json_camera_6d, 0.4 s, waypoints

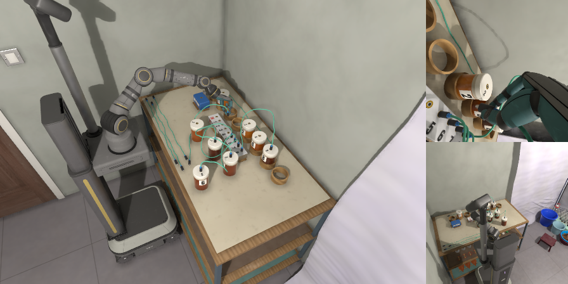R 85 -167 1510, 19 95 25, 96 -23 14, 2, tips 18 28 105, 13 48 106, 5 38 52. Base. Camera 1187, 0 -68 -73
{"arm": {"position": [0.085, -0.167, 1.510], "rotation": [-0.191, -0.218, 0.957, 0.963, -0.232, 0.139], "gripper": 0.002, "thumb": [0.018, 0.028, 0.105], "index": [0.013, 0.048, 0.106], "middle": [0.005, 0.038, 0.052]}, "base": [0.000, 0.000, 0.000]}

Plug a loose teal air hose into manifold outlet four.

{"arm": {"position": [0.092, -0.103, 1.565], "rotation": [-0.185, -0.194, 0.963, 0.962, -0.234, 0.138], "gripper": 0.000, "thumb": [0.016, 0.053, 0.094], "index": [0.019, 0.020, 0.093], "middle": [0.005, 0.038, 0.052]}, "base": [0.000, 0.000, 0.000]}
